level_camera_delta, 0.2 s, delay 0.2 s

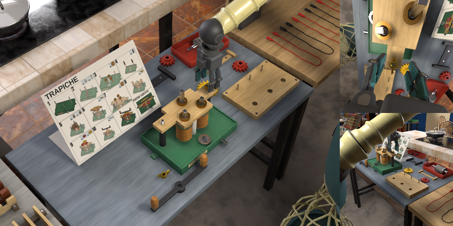R 139 1235 1239, 0 100 0, -61 0 79, 60. Base. Camera 1407, 0 75 66, 100 0 0

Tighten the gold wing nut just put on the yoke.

R500498502500519500500
